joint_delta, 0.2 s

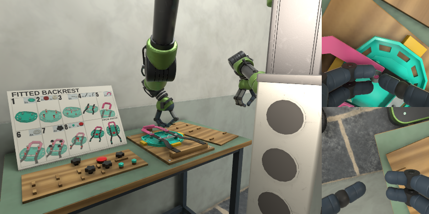R joints 30 -15 128 -37 -95 -120, 307 -426 159, 0 0 -100, 15 99 0, 23, tips 0 -20 129, 12 20 131, -12 20 131. L joints -27 32 51 37 -106 61, 515 -80 58, -5 -3 -100, -86 -51 6, 4, tips 0 12 130, 12 -9 131, -12 -9 131. Torso joints 733. Base. Camera -286 511 355, 81 -56 -19, -57 -82 0

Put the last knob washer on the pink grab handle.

R500500500500500500499t500500500i500499500m500499500 L500501494499504496496t500493496i500505497m500505497 B500500500
